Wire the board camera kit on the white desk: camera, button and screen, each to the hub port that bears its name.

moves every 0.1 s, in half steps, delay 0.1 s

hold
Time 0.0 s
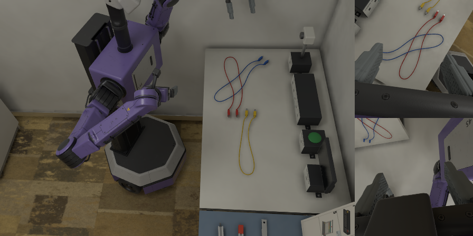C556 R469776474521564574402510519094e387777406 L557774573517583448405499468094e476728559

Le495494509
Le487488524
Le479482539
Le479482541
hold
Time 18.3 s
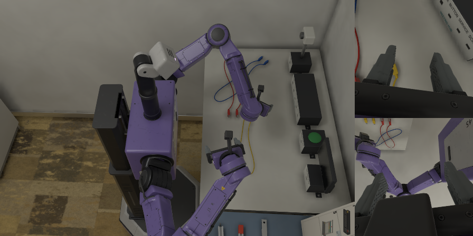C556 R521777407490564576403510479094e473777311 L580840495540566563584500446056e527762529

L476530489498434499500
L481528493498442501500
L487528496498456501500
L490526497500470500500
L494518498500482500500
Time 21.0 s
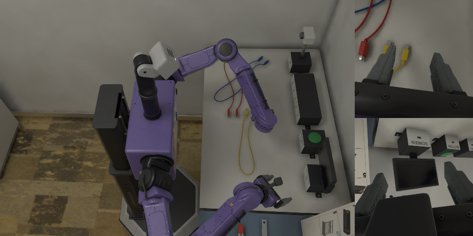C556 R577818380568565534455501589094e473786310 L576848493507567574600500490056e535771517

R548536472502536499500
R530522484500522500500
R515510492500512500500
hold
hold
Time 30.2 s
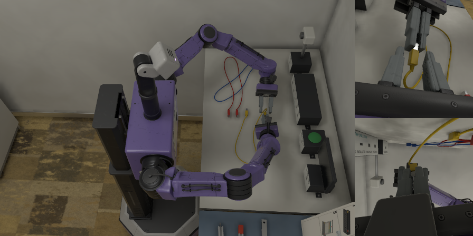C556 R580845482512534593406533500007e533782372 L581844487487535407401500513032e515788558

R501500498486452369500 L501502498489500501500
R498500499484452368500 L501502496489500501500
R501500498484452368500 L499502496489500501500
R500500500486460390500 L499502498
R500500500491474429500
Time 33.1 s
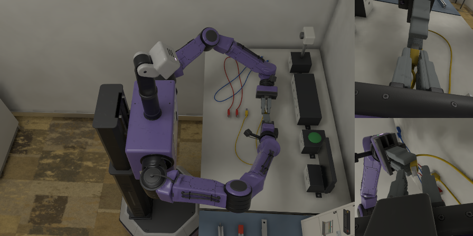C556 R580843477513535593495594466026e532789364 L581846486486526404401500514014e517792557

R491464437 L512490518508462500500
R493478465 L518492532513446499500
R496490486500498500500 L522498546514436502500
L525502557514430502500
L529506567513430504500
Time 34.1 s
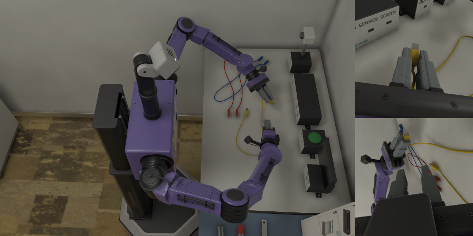C556 R578838467513534593495594466026e528783354 L592848508558544432424500435014e488789574

L539520588509428511500
L541520589509428511500
L544520587509426513500
L544522585509426513500e571398448
L543522575506430514500e586402433
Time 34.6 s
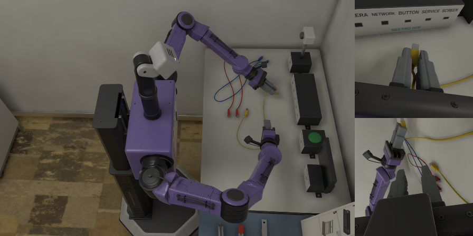C556 R578838467513534593495594466026e528783354 L600852525579553469464499407014e492776570

L539522561505436512500e588416425
L539520545504450509500
L544520529
L539516517
L527510508
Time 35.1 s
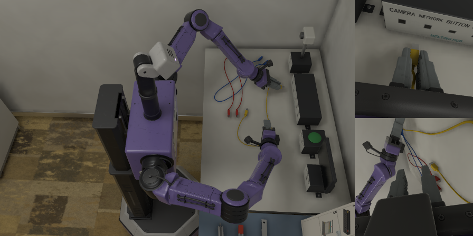C556 R578838467513534593495594466026e528783354 L608856534582558495494500400014e506767559

hold
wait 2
L500500500
L502500501
L507500506
L514498510
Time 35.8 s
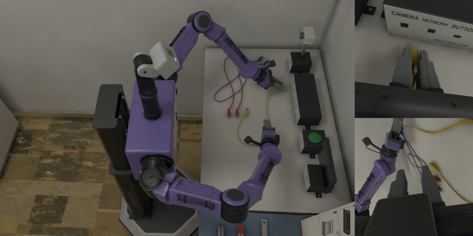C556 R578838467513534593495594466026e528783354 L610857534581558496495500400014e508767558

L518498516500502500500
L522498517
L522498519
L522496519500502500500
L522496517
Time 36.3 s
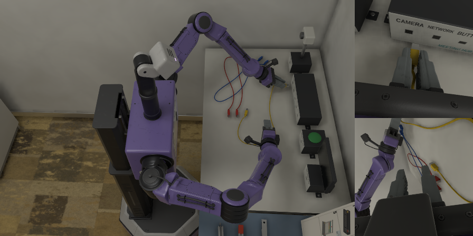C556 R578838467513534593495594466026e528783354 L614856537581558495494500400014e509769558

L522496517502502501500
L519498512
L517498507500502500500
L514498502
L513500499
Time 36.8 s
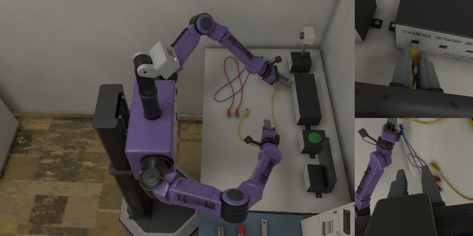C556 R578838467513534593495594466026e528783354 L618856540581558494493500400014e510770557

L515500498
L520500497
L523500498
L523500498
L525500499
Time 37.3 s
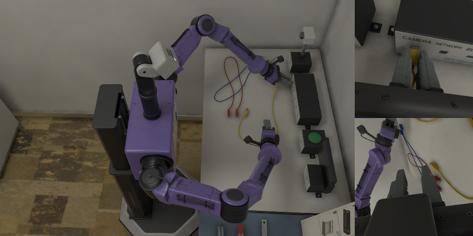C556 R578838467513534593495594466026e528783354 L620856540581558494492500400014e512771556

L528500498
hold
L519500499
hold
hold
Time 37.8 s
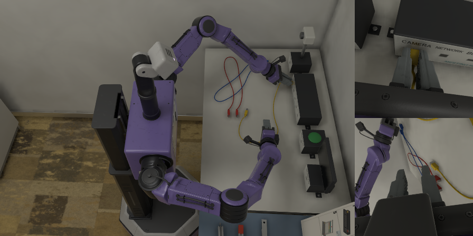C556 R578837467513534593495594466026e528783354 L622856540580559494492500400014e514771554

hold
L511500499
L502500499
L498500499
L496500499
L496500499
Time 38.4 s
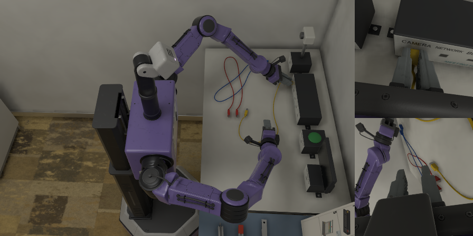C556 R578838467513534593495594466026e528783354 L622856540581558494493500400014e513771555

L496500499
hold
L496500501
hold
L496500501
R499498502 L498498499
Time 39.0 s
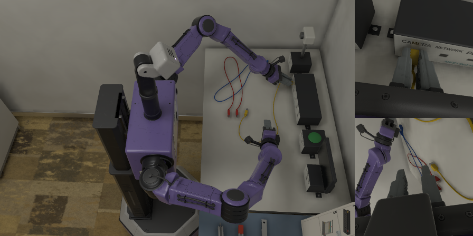C556 R579838467513534593495594466026e528783354 L622856540581558494492500400014e513771556

hold
hold
hold
L498498499
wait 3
L498498499500500500515
hold
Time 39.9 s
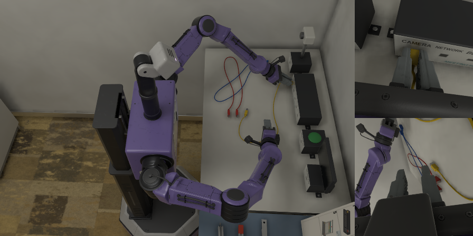C556 R579838467513534593495594466026e528783354 L622856540581558494492500400014e513771556

hold
L500500500
R496498493 L496496499
R487488467 L477474491501496498500
R472476438 L456452479500488494527
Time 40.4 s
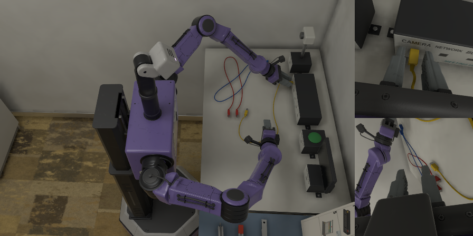C556 R578838467513534593495594466026e528783354 L621856540581558494492500400029e513771556

R456462406 L437438465502470486500
R445452386 L426440454502452480500
R442450375 L415450442504438478500e514428437
R441448373 L403462431504432478500e537430407
R439448372 L392472421507428483500e556436379
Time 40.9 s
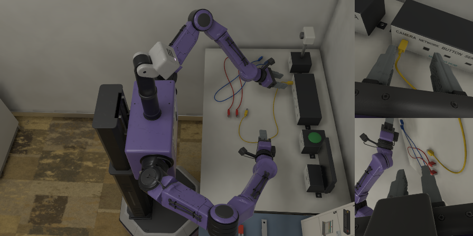C556 R569830447513534593495594466026e517776338 L608845532586549516518500402056e509759552

R440448375 L382480412505426489500
R444452384 L378490405503424497500
R451458401 L376500402499424504500
R460468422 L380512405492424512500
R470476444 L387520409487426517500
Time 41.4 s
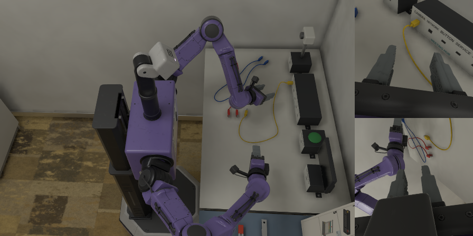C556 R558820424513534593495594466026e495770321 L586841514570544556563499422056e519750528

R483486466 L397528416477430521500
R492494485500498500500 L411532425474434519500
R497498495 L430532440472440519500
L448532456473448515500
L465530471478460510500
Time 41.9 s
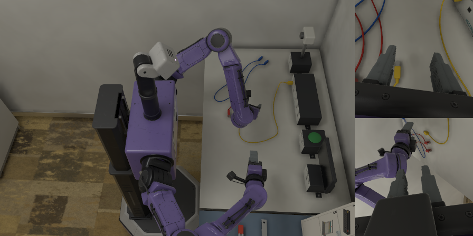C556 R555818418513534593495594466026e487770317 L568846499533561572591500458056e527754516

L476528481484472506500
hold
L493510494
L499504498498498501500
hold
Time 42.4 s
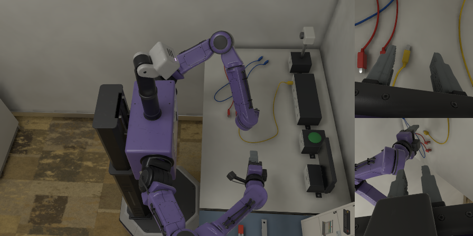C556 R555818418513534593495594466026e487770317 L564851496520568571596500473056e529760518

hold
L494520515500506500471
L487536525498510499500
L486544527498510499500
L491540516
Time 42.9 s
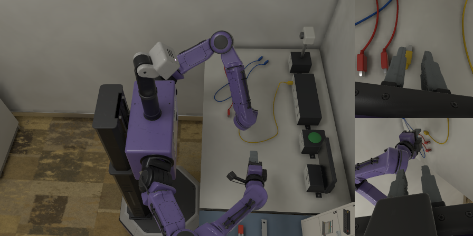C556 R555818418513534593495594466026e487770317 L563854499522568570595500470027e530761519

L496536507
L499534502500502500494
L500526500
L500516500
L500508500
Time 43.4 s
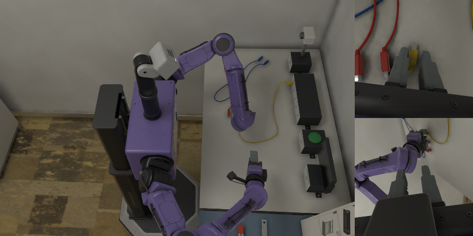C556 R555818418513534593495594466026e487770317 L562861500524568569595500468021e531765520

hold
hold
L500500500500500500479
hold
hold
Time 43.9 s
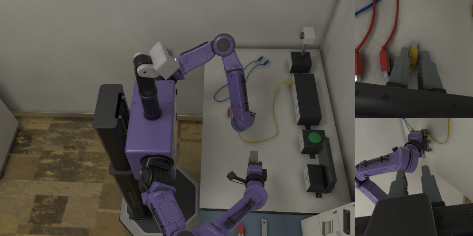C556 R555818418513534593495594466026e487770317 L562861500524569569595500468012e532765520

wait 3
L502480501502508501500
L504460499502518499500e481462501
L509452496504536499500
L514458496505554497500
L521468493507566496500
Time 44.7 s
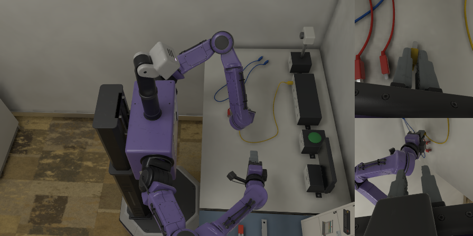C556 R555818418512534593495594466026e487770317 L563856500532568566590500456012e528759521

L526476489508570494500
L534480485508572494500
L543480479506572493500
L555482476504574493500
L561484476504574493500
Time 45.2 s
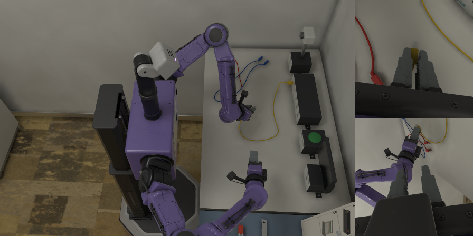C556 R555818418512534593495594466026e487770317 L569852497560563549563500422012e524754524

L565488477504574493500e470492554
R501502504499500502500 L562488480502574492500e465498563
R503508518502506515500 L554490486500574492500
R507514535502510528500 L542490491501574490500
R511522557506516543500 L523492498501574490500
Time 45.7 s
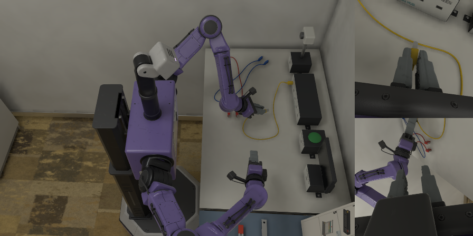C556 R556819419512534593491594467026e489769319 L582849493580559510512500401012e516753539

R515528571505520554500 L506494500499574489500
R515534579508522560500 L487494501498574491500
R516534584507524564500 L470496497496574493500
R517536586508524565500 L456496494496574493500
R516536588508524565500 L447496489496574493500
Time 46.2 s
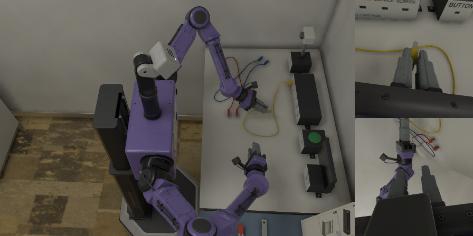C556 R559824434512534593453584475026e504767328 L582847492578553468462500407012e499762561

R518536588508524565500 L448498485494574492500
R516536588508524565500 L453498482493574494500
R517536586507524564500 L464498481493574496500
R517536584507524564500 L472498488493574496500
R518534582507526562500 L481498494493574496500
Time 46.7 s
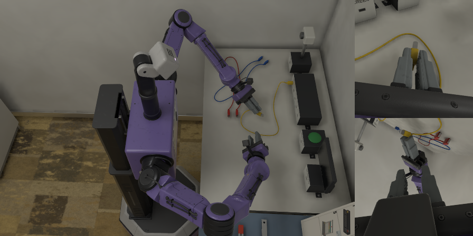C556 R562831450512534593420559488026e515770338 L573846489558549435425500434012e486779573

R517534580509526563500 L488494499490574497500
R515530577508526565500 L492490498488574497500
R514528573509524563500 L493486494488572497500
R514528568507520554500 L494484492488566497500
R511526563506516543500 L493486494490558499500
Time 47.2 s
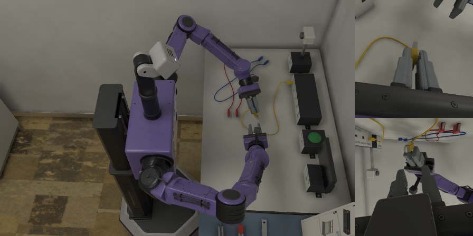C556 R565837466512534593402520505026e525775351 L570846488519544412402500479012e493785572

R510522559502510528500 L495488496492548500500
R508518550 L494492498494536500500
R507512535501504504500 L496496499496522499500
R503506520 L496498499498512499500
L498498499
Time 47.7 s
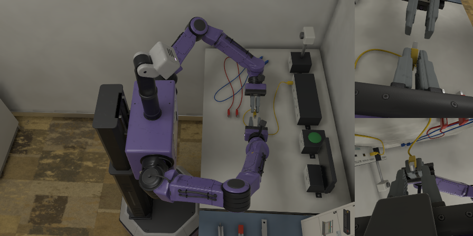C556 R567842477512535593401500512026e530779361 L569844488490539409401500510012e505783565

hold
hold
R500500500
R500504506500500500496
R503512520500498500500
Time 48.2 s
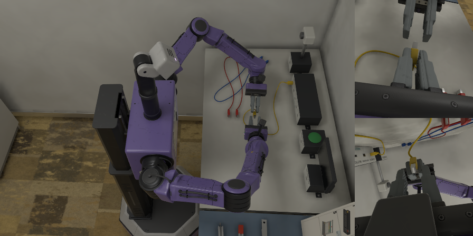C556 R568842478512534593401500513022e530781361 L569844487488539409401500513012e506783565

R504516528500498500495
R503514526
R501510517
R500504508
hold
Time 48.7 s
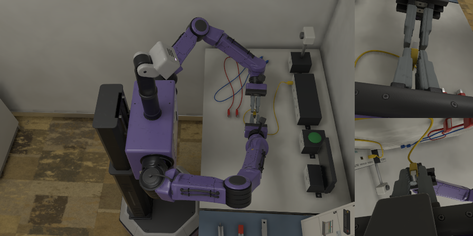C556 R568845482511534593401500512017e532783366 L569844488488539409401500513012e506783565

hold
R500500500500500500483
hold
R500500500
hold
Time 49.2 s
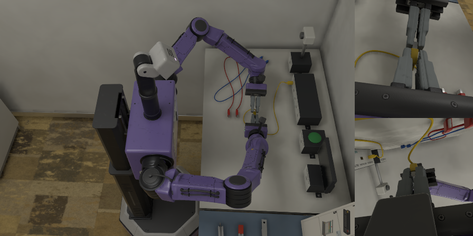C556 R568845482512534593401500512007e532783366 L569844487489539409401500512012e506783565

hold
hold
L500500500500500500520
hold
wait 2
R500500500496492478500
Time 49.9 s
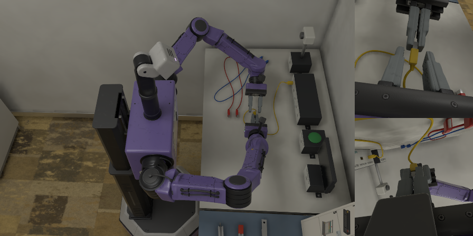C556 R568845482512534593401500512007e532783366 L569844488489539409401500512032e506783565

R500500500492478440500 L499502498496500501500
R500500500488464403500 L499502496491500502500
R501500498486456382500 L499502496487500502500
R501498498487452371500 L501502496487500502500
R500500500486452369500 L499504496487500502500
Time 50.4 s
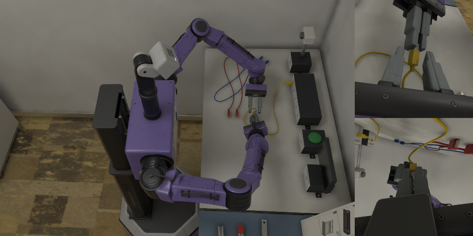C556 R568845482512535593413549492007e532785364 L569844487488535407401500512032e506784565

R500500500486452369500 L499504496487500501500
R500500500486452369500 L499504496487500501500
R500498500488460390500 L501502496489500501500
R500500500493474429500
hold
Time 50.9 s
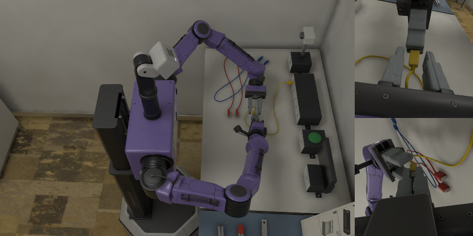C556 R568845483512534593490594467007e531792361 L569845486488526404401500513032e508787564

L498500499
hold
hold
L499500502500502500495
L499502502498502499488
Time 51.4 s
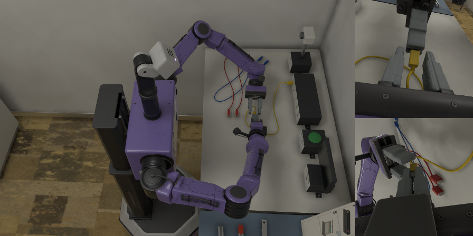C556 R568845483512534593496594466007e531793361 L569845486488526404401500513031e508788564

hold
hold
hold
hold
L498500499500500500480
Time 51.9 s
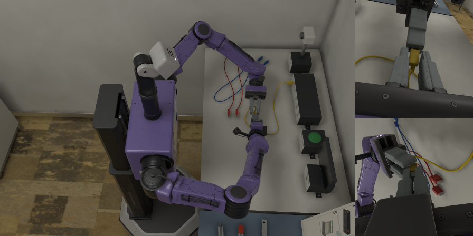C556 R568845483512534593495594466007e531793361 L569845486487525404401500513020e508788564

hold
hold
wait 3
R501500498500500500519
hold
hold
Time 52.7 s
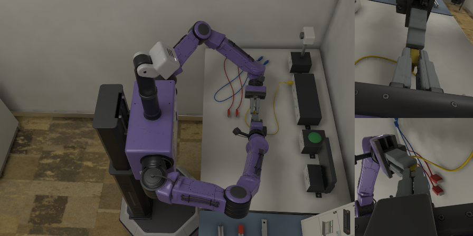C556 R568845483512534593495594466025e531793361 L568845486487525404401500513014e508788564

hold
R496490478
R492474441
R489460416 L505496506502492499500
R489456416 L510492515504480499500
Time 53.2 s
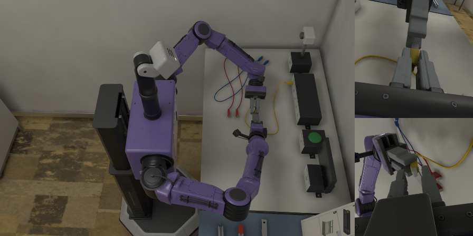C556 R568843478512534593495594466026e530791358 L569845487487525404401500513014e508788564

R491464437 L521490535509462498500
R493478465 L532494561511446499500
L544498587514436502500
R499496496 L552502609514432502500e398524544
L560506625513430504500e400532536
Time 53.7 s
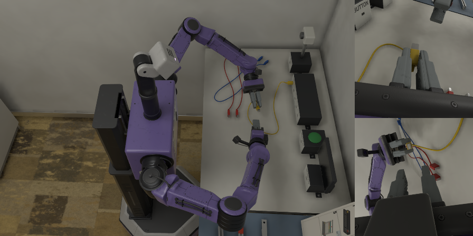C556 R566837468512534593495594466026e525785348 L575844499521533408402500478014e493788572

L565510642513428506500
L568512653512428508500
L571514660512428508500
L572516662512430508500
L574518663512430510500
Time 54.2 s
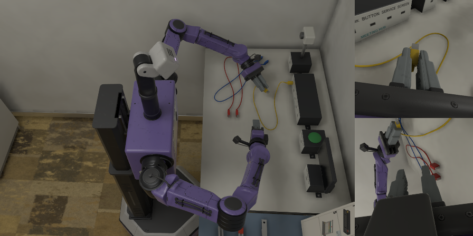C556 R566837468512534593495594466026e525785348 L588847525556541428421500439014e480794576

L576520661511430512500
L579522660511428513500
L579524652509428513500
L578524641508426515500
L573524623506432514500
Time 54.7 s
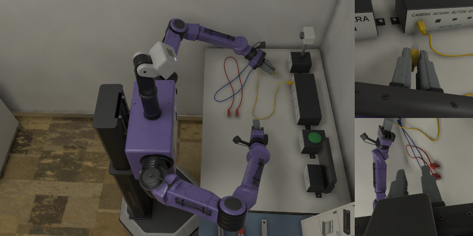C556 R566837468512534593495594466026e525785348 L603851556578551464458499409014e481793576

L565520600505438512500
L560516575504454507500
L555514549
L546512530503486503500
hold
